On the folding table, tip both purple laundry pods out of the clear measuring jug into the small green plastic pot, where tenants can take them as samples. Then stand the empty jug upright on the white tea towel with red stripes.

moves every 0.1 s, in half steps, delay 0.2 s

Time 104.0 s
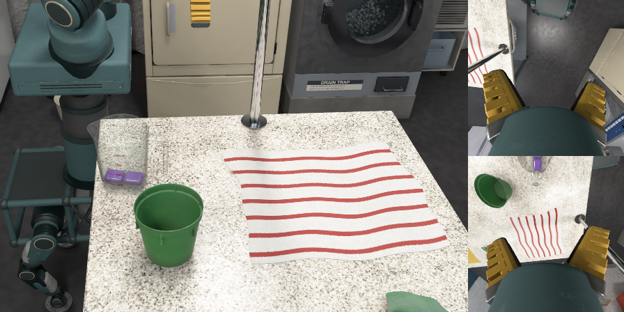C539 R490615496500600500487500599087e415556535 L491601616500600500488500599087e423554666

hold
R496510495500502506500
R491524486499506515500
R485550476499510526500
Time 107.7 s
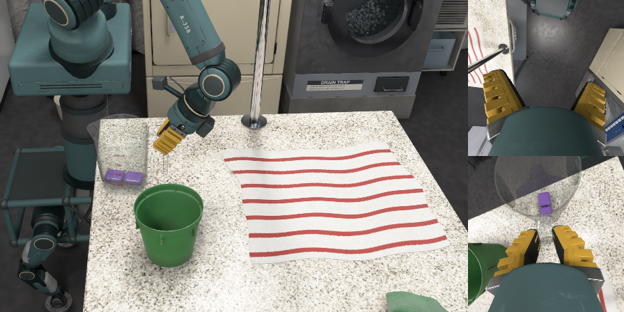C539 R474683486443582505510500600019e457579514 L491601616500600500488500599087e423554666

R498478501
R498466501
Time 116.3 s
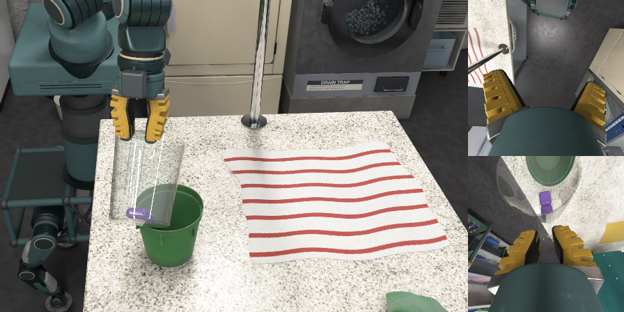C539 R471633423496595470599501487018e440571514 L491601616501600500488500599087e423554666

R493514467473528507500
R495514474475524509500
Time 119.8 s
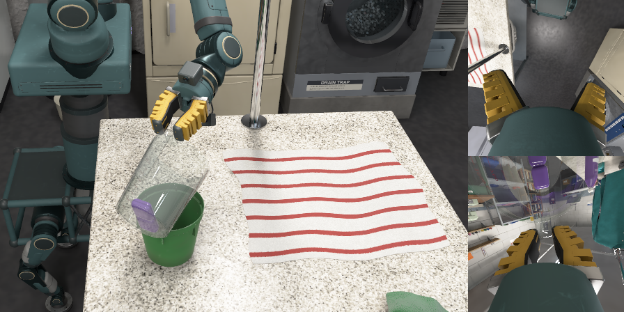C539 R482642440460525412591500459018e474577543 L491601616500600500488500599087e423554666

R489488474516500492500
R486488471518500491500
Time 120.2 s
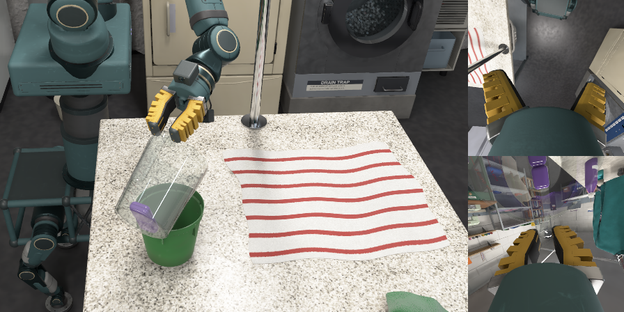C539 R480641437461533414591500459018e470574540 L491601616500600500488500599087e423554666

R487490469518500491500
R485492469518500491500
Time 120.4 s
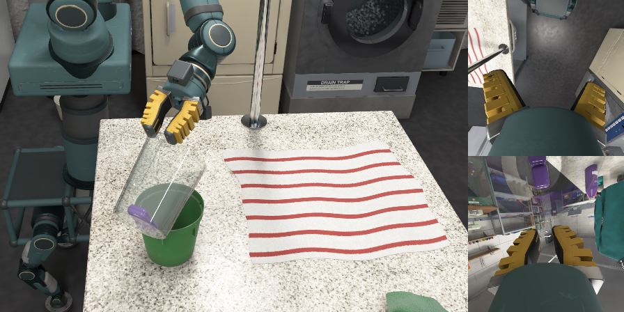C539 R479640433462540417591500459018e466572537 L491601616500600500488500599087e423554666

R485492469518500491500
R487492469518500491500
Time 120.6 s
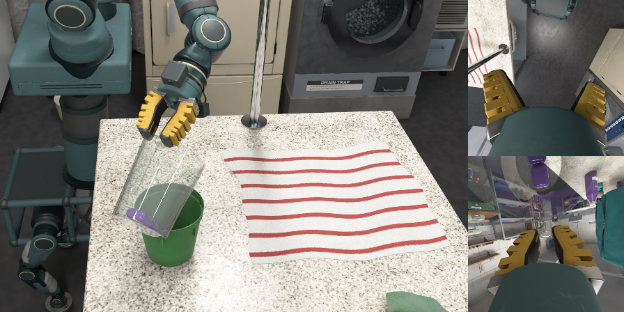C539 R477639430464547420591500459018e462571534 L491601616500600500488500599087e423554666

R487492469518498491500
R487490469518500491500
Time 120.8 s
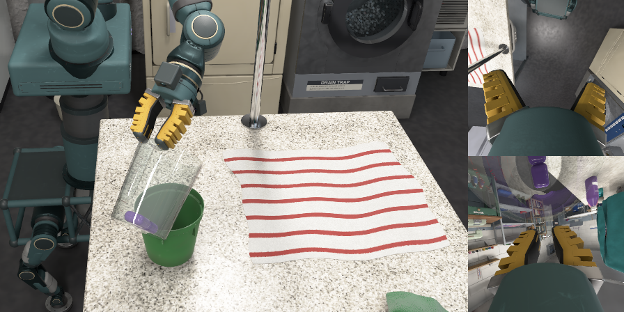C539 R476638427465553423591500459018e459571530 L491601616500600500488500599087e423554666

R487486475516502492500
R492480484514506493500
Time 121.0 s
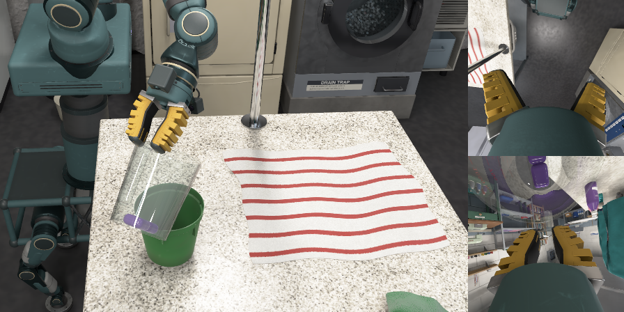C539 R474637423467561428591500459018e454571526 L491601616500600500488500599087e423554666

R499474503511512494500
R503470520509518495500
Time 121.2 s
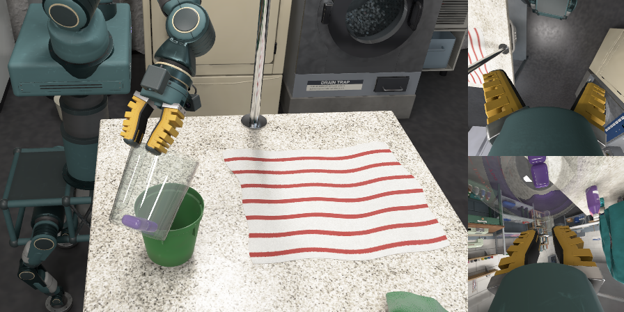C539 R473636421468564431591500458018e453571524 L491601616500600500488500599087e423554666

R508470535507520495500
R510472545507522495500
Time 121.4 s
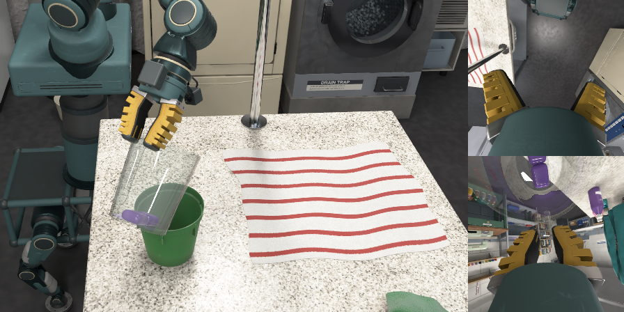C539 R473633422466568435589500454018e452571523 L491601616500600500488500599087e423554666

R512478551505522496500
R514480559507522495500
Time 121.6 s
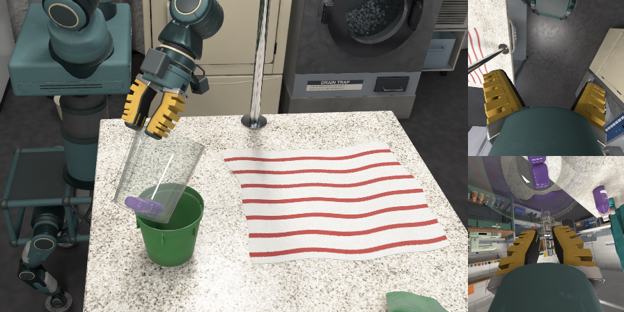C539 R474630426462570439585500447018e451570524 L491601616500600500488500599087e423554666

R515486567507522495500
R517490572507522495500
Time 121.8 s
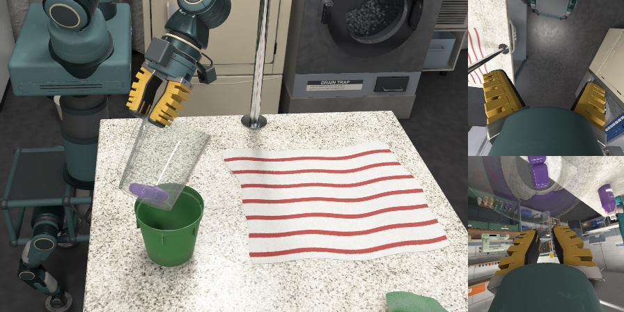C539 R475628431459572443581500441018e450568526 L491601616500600500488500599087e423554666

R517496579507522495500
R518502583506524494500
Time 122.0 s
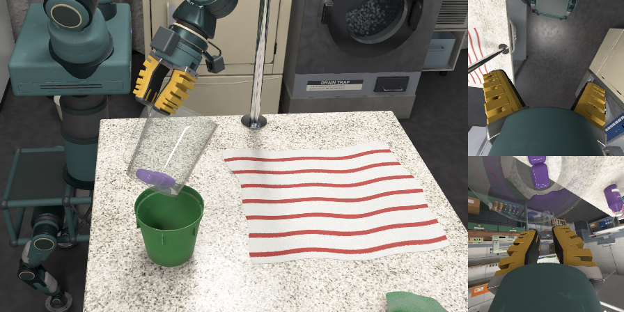C539 R477626440456574450575500434018e449566528 L491601616500600500488500599087e423554666

R520508586506524494500
R520512586504524494500
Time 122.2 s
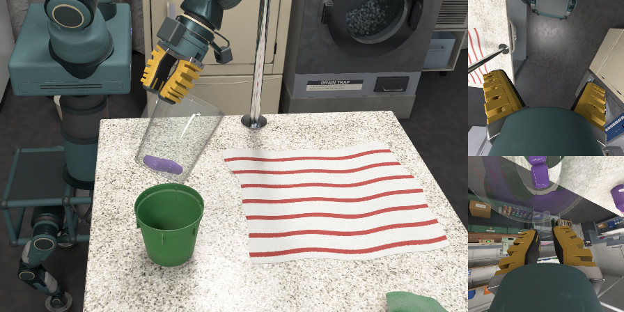C539 R478626446454576454571500429018e448565529 L491601616500600500488500599087e423554666

R520518586505524496500
R520524588503524497500
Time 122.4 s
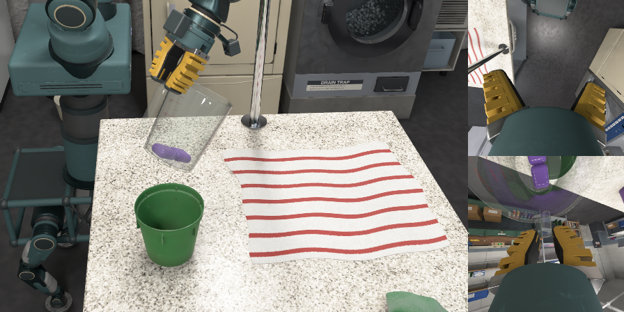C539 R481627455452578459565499424018e447564531 L491601616500600500488500599087e423554666

R519532584502524499500
R520538580502524499500
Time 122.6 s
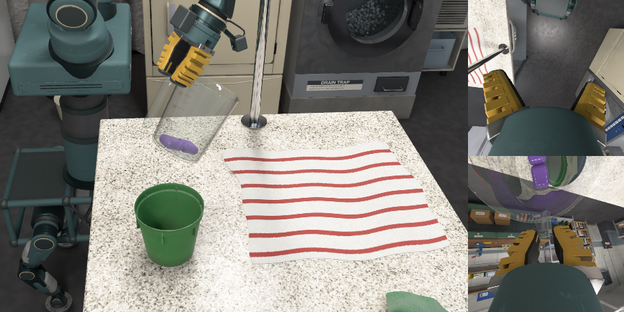C539 R482629464450579464558500418018e446563533 L491601616500600500488500599087e423554666

R520546574502522499500
R518556570500520500500
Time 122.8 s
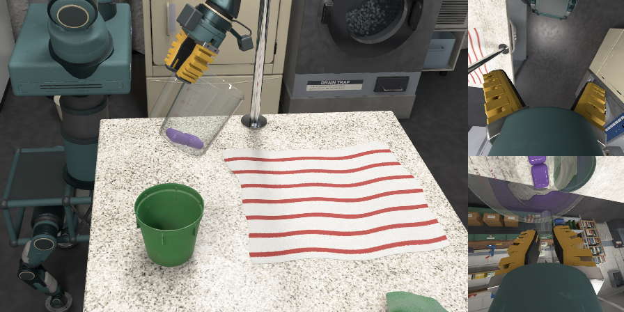C539 R484633472447579468551499414018e447563534 L491601616500600500488500599087e423554666

R513564561500516500500
R512570551500510500500
